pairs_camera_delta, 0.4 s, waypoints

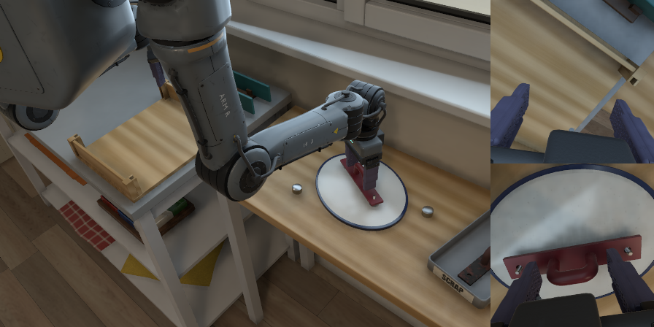R 271 21 1106, 14 72 68, 29 63 -72, 76. L -177 -213 1238, 14 72 68, 92 16 -36, 94. Base. Camera 1643, -14 -72 -68

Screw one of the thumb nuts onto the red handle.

R: position x=-34 y=-38 z=-30 rotation rx=-1.8 ry=-10.3 rz=-9.8 grip=-36 | L: position x=+0 y=+0 z=+0 | base forward=+0 left=+0 turn_left=+0.0
